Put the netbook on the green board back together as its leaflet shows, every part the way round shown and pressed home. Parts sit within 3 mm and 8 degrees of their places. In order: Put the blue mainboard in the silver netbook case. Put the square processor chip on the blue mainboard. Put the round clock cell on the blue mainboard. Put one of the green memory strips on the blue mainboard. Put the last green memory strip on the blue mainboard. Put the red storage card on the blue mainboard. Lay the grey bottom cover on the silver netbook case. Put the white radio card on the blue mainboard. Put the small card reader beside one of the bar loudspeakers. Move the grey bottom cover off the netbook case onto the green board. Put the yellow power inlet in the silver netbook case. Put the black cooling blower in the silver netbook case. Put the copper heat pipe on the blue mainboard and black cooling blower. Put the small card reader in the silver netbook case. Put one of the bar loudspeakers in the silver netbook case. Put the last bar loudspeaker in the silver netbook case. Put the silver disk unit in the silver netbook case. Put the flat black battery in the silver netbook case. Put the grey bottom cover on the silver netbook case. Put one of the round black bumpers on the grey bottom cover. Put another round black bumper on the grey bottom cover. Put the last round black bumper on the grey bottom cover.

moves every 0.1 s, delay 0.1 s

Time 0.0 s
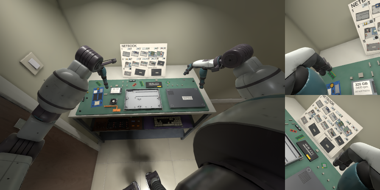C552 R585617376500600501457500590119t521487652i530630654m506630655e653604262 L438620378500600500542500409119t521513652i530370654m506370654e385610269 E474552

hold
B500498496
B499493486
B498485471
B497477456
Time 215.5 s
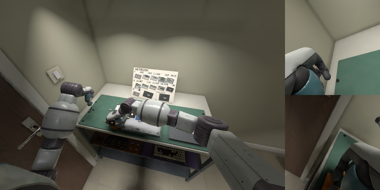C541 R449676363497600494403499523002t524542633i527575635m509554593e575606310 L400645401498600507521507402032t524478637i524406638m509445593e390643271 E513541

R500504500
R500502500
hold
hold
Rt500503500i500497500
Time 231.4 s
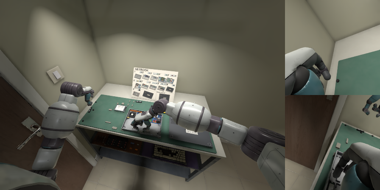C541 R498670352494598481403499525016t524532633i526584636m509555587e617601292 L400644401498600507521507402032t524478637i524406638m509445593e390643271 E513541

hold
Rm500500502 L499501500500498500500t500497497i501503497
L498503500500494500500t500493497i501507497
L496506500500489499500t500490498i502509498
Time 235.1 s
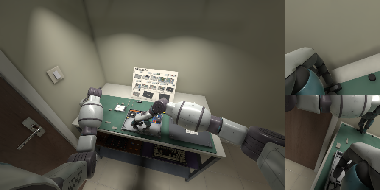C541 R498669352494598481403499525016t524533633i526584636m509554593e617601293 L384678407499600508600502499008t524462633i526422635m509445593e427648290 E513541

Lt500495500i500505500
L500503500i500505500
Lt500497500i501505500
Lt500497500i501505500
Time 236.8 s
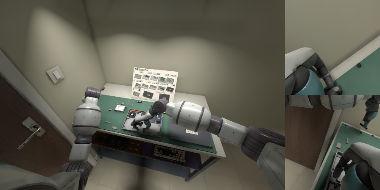C541 R498669352494598481403499525016t524533633i526584636m509554593e617601293 L398664401501600507588503452000t524457633i527430636m509445583e419653276 E513541

L534494485500536499500t501495498i501505498m500500497
L534497485500536499500t501494497i501505497m500499498e472501470
L534498485500536499500m500499498
L533498486500536498500t501493497i501506497
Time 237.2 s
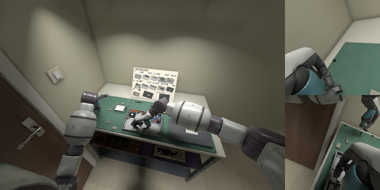C541 R498669352494598481403499525016t524533633i526584636m509554593e617601292 L412662395504600505553503416000t524457633i527430636m509444580e408654265 E513541

L533500486500536498500
L534501486500536498500
L534503485500536498500
L534503486499536498500
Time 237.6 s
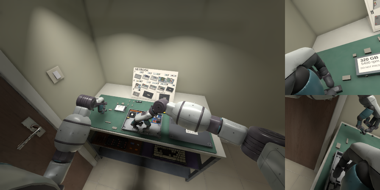C541 R498669352494598481403499525016t524533633i526584636m509554593e617601292 L426662389506600503506502400000t524457633i527430636m509444579e397650258 E513541

L534506486499535498500
L534507486499535498500
L533511486499535498500
L531513488499533498500
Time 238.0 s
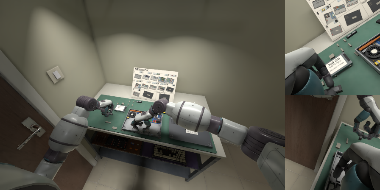C541 R498669352494598481403499525016t524533633i526584636m509554593e617601293 L440665382506600498458501409000t524457633i527430636m509444579e386644260 E513541

L525517490499527498500
L518522493500520498500
L511523496500512498500
L504519498
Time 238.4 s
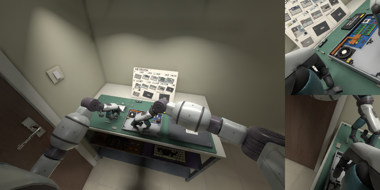C541 R498669352494598481403499525016t524533633i526584636m509554593e617601292 L448673379507600496433502425000t524457633i527430636m509444579e384642262 E513541

L500511500
L500505500t501495498i500504498
L500502500500500500500t501497499i500503499m500501501
Lm500501503e503502500
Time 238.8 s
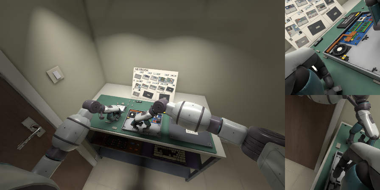C541 R498669352494598481403499525016t524533633i526584636m509554593e617601293 L449676379507600496433502426000t524457633i527429636m509444579e384643261 E513541

L500500500m500501503
Lm500500503
hold
hold
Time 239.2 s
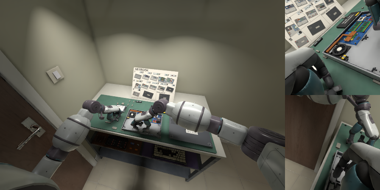C541 R498669352494598481403499525016t524533633i526584636m509554593e617601292 L449676379507600496433502426000t524457633i527430636m509445583e385643261 E513541

L500501501498498498500
L500502501496497496500
L499503502494495494500
L499504502494494493500
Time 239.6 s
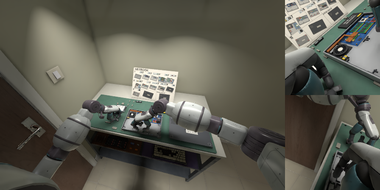C541 R498669352494598481403499525016t524533633i526584636m509554593e617601292 L449677379512599491436501423000t524457633i527430636m509445583e386644262 E513541

L499504501496496495500
L500505500
R500500500 L500503500
L500503500
